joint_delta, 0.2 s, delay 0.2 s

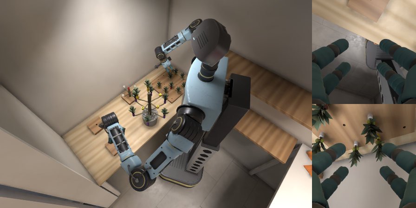R joints 82 77 -120 100 75 -78 78, 313 -473 173, -33 -27 -91, 66 -75 -1, 46, tips 19 -31 131, 19 31 131, -19 31 131, -19 -31 131. L joints 31 49 -41 110 57 -100 132, 430 244 244, 0 0 -100, 0 -100 0, 39, tips 19 28 131, 19 -28 131, -19 -28 131, -19 28 131. Torso joints 816. Base. Camera 101 551 1201, 17 -53 -83, -95 -31 1

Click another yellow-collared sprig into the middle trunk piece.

R479499469394508576411501t500500500i500500500m500500500r500500500 L500500500500500500500501t500500500i500500501m500500501r500500500 B500500500
